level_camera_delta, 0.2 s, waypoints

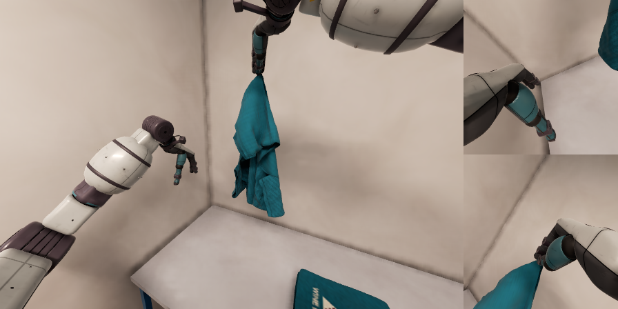R 90 -157 594, 0 77 64, 1 -64 77, 0, tips 18 51 152, 30 59 154, 5 65 154. L -211 269 670, 0 100 0, -30 0 -96, 119, tips 22 14 152, 30 -130 154, 6 -130 154. Base. Head 17 14. Camera 787, 0 25 97, 100 0 0

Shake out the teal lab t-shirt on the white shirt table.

R511498496500514500500t508532485i497478489m502491495 L500500500
